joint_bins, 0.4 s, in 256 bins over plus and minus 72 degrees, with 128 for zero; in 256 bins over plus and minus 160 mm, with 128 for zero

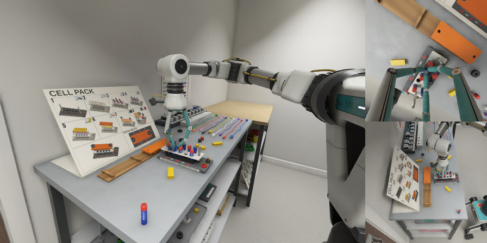R joints 112 45 -100 102 -80 90 -28, 513 -146 65, -2 -2 -100, -11 -99 2, 14, tips 0 -14 198, 10 6 199, -12 7 199. Torso joints 256. Base. Camera 278 393 325, 35 -90 -27, -93 -37 5

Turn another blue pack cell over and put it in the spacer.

129 126 129 126 131 130 127 37 128 123 128 134 131 128 124 131 128 128 128 128 128
